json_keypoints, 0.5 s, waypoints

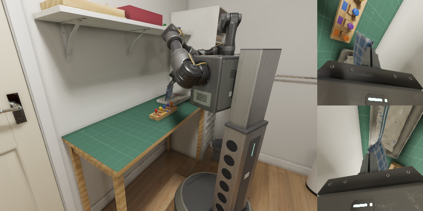R 630 -111 989, 46 39 -80, -61 -51 -60, 2. L 489 58 988, 47 39 -80, 61 51 61, 3. Base. Camera -476 781 1263, 79 -51 -34, -54 -84 0
{"right": {"points": [574.2, -157.9, 1084.7, 636.7, -105.7, 995.9, 623.0, -117.0, 982.4]}, "left": {"points": [433.3, 11.1, 1083.4, 496.1, 63.3, 994.8, 482.3, 51.8, 981.1]}, "base": [0.0, 0.0, 0.000]}

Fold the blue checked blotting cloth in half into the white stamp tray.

{"right": {"points": [588.8, -169.3, 1083.4, 652.8, -120.5, 993.9, 640.1, -130.1, 981.8]}, "left": {"points": [455.5, 3.8, 1082.1, 521.3, 53.9, 994.3, 505.4, 41.8, 979.1]}, "base": [0.1, 0.0, 0.000]}
